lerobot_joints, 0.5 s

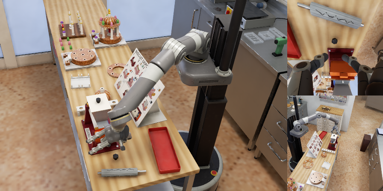R joints -56 66 -15 54 -26 87 13, 558 461 133, 5 -32 -95, 99 17 0, 42, tips 0 -33 175, 30 125 157, 0 32 178, -30 125 157. Torso joints 898. Base. Camera 625 1538 1333, -14 -76 -64, -99 13 5
{"j1.pos": -55.5, "j2.pos": 65.9, "j3.pos": -15.3, "j4.pos": 53.9, "j5.pos": -25.8, "j6.pos": 86.5, "j7.pos": 12.8, "grip.pos": 27, "thumb_x.pos": 0.0, "thumb_y.pos": -33.4, "thumb_z.pos": 175.5, "index_x.pos": 30.3, "index_y.pos": 124.5, "index_z.pos": 156.7, "middle_x.pos": 0.0, "middle_y.pos": 31.6, "middle_z.pos": 177.9, "ring_x.pos": -30.3, "ring_y.pos": 124.6, "ring_z.pos": 156.9, "t1.pos": 898.0, "forward.pos": 0.0, "left.pos": 0.0, "turn_left.pos": 0.0}

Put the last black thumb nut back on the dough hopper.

{"j1.pos": -55.8, "j2.pos": 74.9, "j3.pos": -15.5, "j4.pos": 47.4, "j5.pos": -26.6, "j6.pos": 86.1, "j7.pos": 14.6, "grip.pos": 28, "thumb_x.pos": 0.0, "thumb_y.pos": -33.7, "thumb_z.pos": 175.3, "index_x.pos": 30.3, "index_y.pos": 123.8, "index_z.pos": 157.1, "middle_x.pos": 0.0, "middle_y.pos": 31.9, "middle_z.pos": 178.2, "ring_x.pos": -30.3, "ring_y.pos": 124.7, "ring_z.pos": 156.9, "t1.pos": 898.0, "forward.pos": 0.0, "left.pos": 0.0, "turn_left.pos": 0.0}
